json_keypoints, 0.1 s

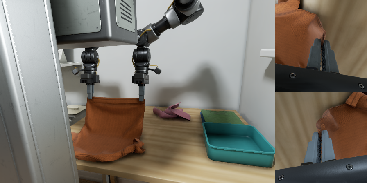R 412 -103 171, -21 0 -98, -98 0 21, 4. L 413 182 174, -20 0 -98, 98 0 -20, 4. Base. Camera -300 -298 388, 93 28 -24, 28 -96 -5
{"right": {"points": [437.7, -102.3, 288.8, 424.3, -102.6, 168.9, 400.6, -102.7, 174.0]}, "left": {"points": [437.4, 182.3, 291.4, 425.2, 182.1, 171.4, 401.3, 182.1, 176.3]}, "base": [0.0, 0.0, 0.000]}

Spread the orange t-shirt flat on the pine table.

{"right": {"points": [437.6, -102.6, 289.0, 425.0, -103.0, 168.9, 399.2, -103.1, 174.5]}, "left": {"points": [437.2, 182.3, 292.2, 425.8, 182.2, 172.0, 399.9, 182.3, 177.4]}}
